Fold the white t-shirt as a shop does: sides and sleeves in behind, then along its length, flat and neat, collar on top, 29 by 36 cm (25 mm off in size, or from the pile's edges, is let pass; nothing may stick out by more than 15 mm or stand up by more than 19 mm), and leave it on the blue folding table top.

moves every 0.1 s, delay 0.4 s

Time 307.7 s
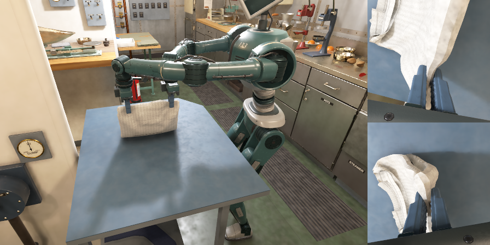C531 R485616482497599510528510405008e504567550 L439618469497600509528510404008e509560433

R502477500498500499500e501483504 L502477501498500500500
R501477501498500500500e502478505 L502478501498501500500
R502476501498500500500 L502477500498501499500
R502477501498500499500 L502476501497500499500
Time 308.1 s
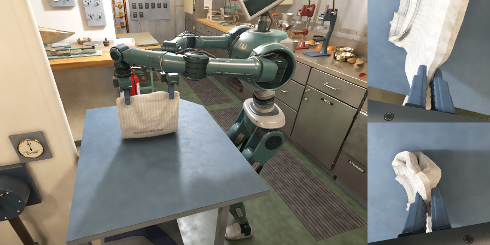C531 R486605482498600506528507404008e504560551 L440607469499600506528506404008e509555436

R501477501498501499500 L502476501
R501479500498501499500e503485503 L502480501498500499500
R502482500498500500500e503483503 L502482500498500499500
R502487500e503488503 L502487500
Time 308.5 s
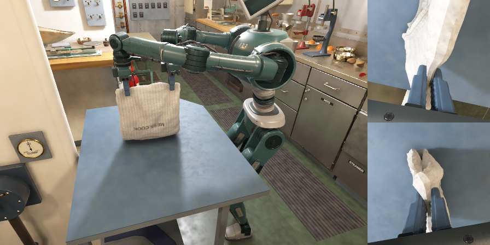C531 R487595483499600503528504404008e505552553 L440597469500600503527503404008e510549439

R501491500499500499500e502494501 L501491500499500500500
R500495500499500499500 L500495500
hold
hold
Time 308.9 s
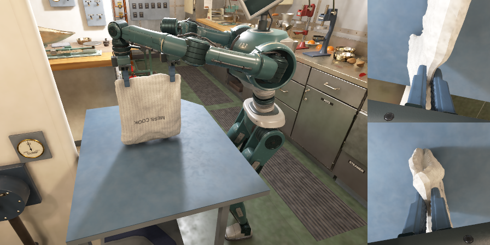C531 R487586483499600501528501404008e506546554 L441588470501600500528500404008e510546442

hold
hold
hold
hold
